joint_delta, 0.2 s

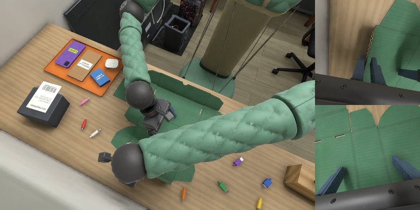R joints 42 26 -45 91 74 -84 -53, 798 -42 18, -7 55 -83, 99 12 0, 110. L joints 84 5 -102 49 97 -78 -40, 980 -55 52, -6 -1 -100, -99 -12 6, 14. Torso joints 739. Base. Camera 1015 1 677, -38 -17 -91, -52 85 6

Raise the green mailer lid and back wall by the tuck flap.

R496499495497489506498501 L498501502500502502498486 T499 B500500500
